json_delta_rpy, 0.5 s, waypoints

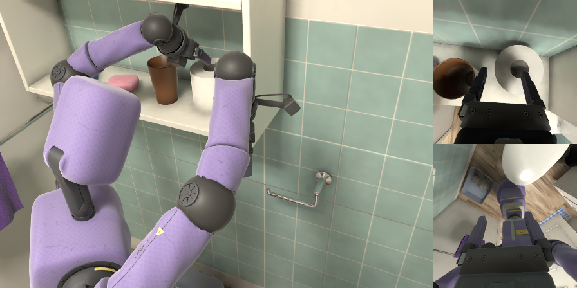R 368 42 1039, 0 0 -100, 0 -100 0, 68. L 382 394 1081, 51 50 -69, 71 -71 1, 61. Camera 172 -545 1542, 20 77 -60, 95 -30 -7

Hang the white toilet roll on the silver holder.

{"right": {"position": {"x": -0.1, "y": 0.3, "z": 0.0}, "rotation": {"roll": 0.1, "pitch": -0.1, "yaw": 0.0}}, "left": {"position": {"x": 10.8, "y": 11.3, "z": -8.7}, "rotation": {"roll": 0.2, "pitch": 0.1, "yaw": -0.1}}}
